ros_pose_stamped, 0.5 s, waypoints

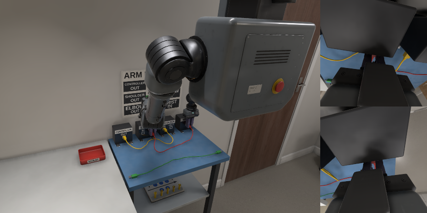R 548 -222 53, 0 0 -100, 0 -100 0, 15. L 547 52 52, 0 0 -100, 0 -100 0, 15. Base. Camera -455 511 723, 82 -41 -40, -43 -90 5
right_pose: {position: {x: 0.5478, y: -0.2222, z: 0.0528}, orientation: {x: 1.000, y: 0.000, z: -0.001, w: 0.000}}
right_gripper: {position: 0.0150}
left_pose: {position: {x: 0.5473, y: 0.0524, z: 0.0519}, orientation: {x: 1.000, y: 0.001, z: -0.002, w: 0.000}}
left_gripper: {position: 0.0150}
base: {forward: 0.0000, left: 0.0000, turn_left: 0.000}

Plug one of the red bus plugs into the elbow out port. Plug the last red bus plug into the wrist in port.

right_pose: {position: {x: 0.5586, y: -0.2229, z: 0.0522}, orientation: {x: 1.000, y: 0.001, z: -0.001, w: 0.001}}
right_gripper: {position: 0.0000}
left_pose: {position: {x: 0.5588, y: 0.0520, z: 0.0519}, orientation: {x: 1.000, y: 0.001, z: -0.001, w: 0.000}}
left_gripper: {position: 0.0000}
base: {forward: -0.0002, left: 0.0004, turn_left: 0.000}
